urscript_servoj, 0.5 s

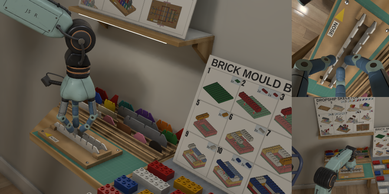R joints 2 8 96 2 62 -31, 486 -9 820, 1 2 -100, 88 48 1, 18, tips 0 -18 146, 14 9 146, -14 9 146. Torso joints 23. Base. Camera 338 -958 1322, 31 87 -39, 95 -29 10
servoj([0.0297, 0.1344, 1.6708, 0.0262, 1.0842, -0.5396])
rq_move(223)
set_thumb([0.000, -0.018, 0.146])
set_index([0.014, 0.009, 0.146])
set_middle([-0.014, 0.009, 0.146])
set_torso([0.023])
set_base([0.000, 0.000, 0.0000])

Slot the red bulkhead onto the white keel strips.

servoj([-0.2136, 0.0994, 1.7178, -0.1881, 0.8550, -0.1738])
rq_move(228)
set_thumb([0.000, -0.016, 0.147])
set_index([0.014, 0.008, 0.147])
set_middle([-0.013, 0.008, 0.147])
